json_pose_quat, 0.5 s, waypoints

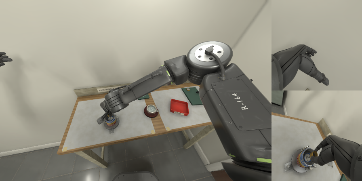R 406 137 93, 0 0 -100, 71 71 0, 9, tips 13 24 104, 13 54 106, 5 37 55, -8 35 49, -19 34 45. L 500 502 366, 79 -58 -22, -58 -81 3, 81, tips 13 10 103, 18 -89 104, 3 -90 105, -11 -90 102, -24 -88 86. Base. Camera 135 0 519, 72 -3 -69, -3 -100 0
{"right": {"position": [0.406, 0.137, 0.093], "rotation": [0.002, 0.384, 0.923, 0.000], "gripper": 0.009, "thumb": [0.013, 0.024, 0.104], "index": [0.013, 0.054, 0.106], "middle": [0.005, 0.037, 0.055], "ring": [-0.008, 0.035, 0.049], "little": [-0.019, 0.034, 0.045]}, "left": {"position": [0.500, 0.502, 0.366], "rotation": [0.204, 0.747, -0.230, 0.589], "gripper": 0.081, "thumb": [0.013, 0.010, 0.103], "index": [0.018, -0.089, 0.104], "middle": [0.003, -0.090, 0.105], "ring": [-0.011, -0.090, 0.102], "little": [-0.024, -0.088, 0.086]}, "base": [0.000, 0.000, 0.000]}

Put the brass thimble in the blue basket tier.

{"right": {"position": [0.402, 0.138, 0.084], "rotation": [-0.002, 0.384, 0.923, -0.002], "gripper": 0.000, "thumb": [0.013, 0.029, 0.103], "index": [0.013, 0.049, 0.104], "middle": [0.005, 0.037, 0.056], "ring": [-0.009, 0.035, 0.049], "little": [-0.018, 0.035, 0.044]}}
